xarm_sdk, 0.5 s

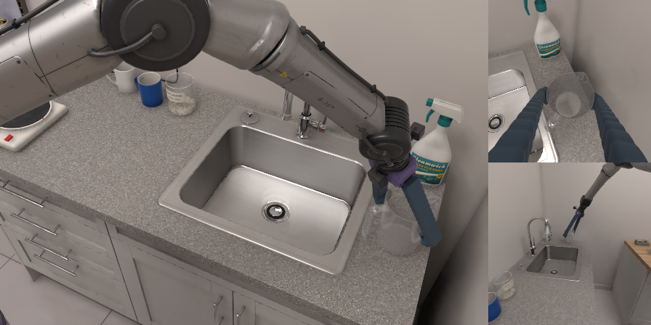R 733 -784 1021, 40 -23 -89, -50 -87 0, 124. Camera -67 -732 1885, 64 31 -70, 44 -90 1
arm.set_servo_cartesian([733.5, -784.3, 1021.0, -179.9, -27.7, -29.9])
arm.set_gripper_position(557)

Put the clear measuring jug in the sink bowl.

arm.set_servo_cartesian([733.4, -784.6, 1044.2, -179.8, -27.6, -29.9])
arm.set_gripper_position(537)
